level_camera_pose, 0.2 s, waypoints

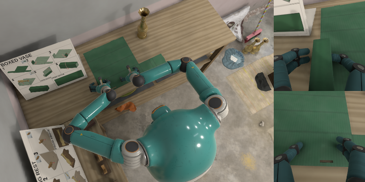R -27 1304 540, -27 81 52, 85 -6 53, 91, tips 0 -54 145, 12 53 147, -12 55 146. L -227 1299 469, -44 70 56, 87 19 45, 47, tips 0 33 130, 12 -30 131, -12 -30 131. Base. Camera 1325, 2 95 30, 100 -3 0
R493826385473581552585494553091t500500500i500500500m500500500 L443825367456570556587519545047t500500500i500500500m500500500 B500500500

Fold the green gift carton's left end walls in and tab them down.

R494829385475582551584493553091m500498501 L441826367451568554586526545044t500497500
